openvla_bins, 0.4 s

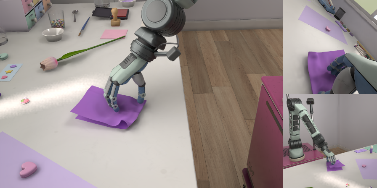R -31 21 752, 6 86 51, -92 24 -31, 48, tips 12 9 104, 18 70 105, 4 69 105, -10 69 102, -23 72 92. Camera 1182, -4 -84 -54

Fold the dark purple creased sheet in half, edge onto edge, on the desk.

132 114 114 132 150 132 153 129 128 129 128 127 128 128 128 128 128 128 128 128 128 128
